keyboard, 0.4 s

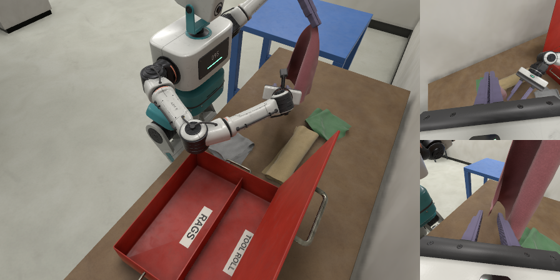R 289 738 904, 21 47 86, 97 1 -24, 38. L 367 487 944, 46 62 -64, -81 0 -59, 2. Base. Camera 904, 0 76 65, 100 -1 0

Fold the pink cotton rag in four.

R> d6 f7 w21 x4 L> x2
